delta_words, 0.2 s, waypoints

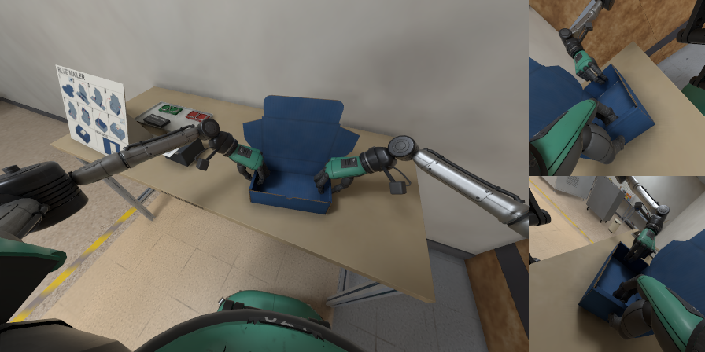R 190 461 319, -11 99 3, -97 -11 22, 12, tips 16 35 122, 24 62 124, 5 62 124, -11 43 56, -22 41 51. L -39 469 369, 12 99 2, -97 11 20, 8, tips 15 -37 121, 22 -60 124, 5 -59 123, -11 -43 56, -22 -42 51. Base. Head 10 45. Camera 1309, -1 77 64, 100 2 0

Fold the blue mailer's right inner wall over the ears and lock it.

R left 2 down 1 away 3 tipaway 0 open 3t499495502i499499501m501498501r501498510l501498509 L left 2 down 17 near 2 tipnear 2 tipleft 1 close 8t501491497i500500500m500500500r500501503l501500501 B500500500
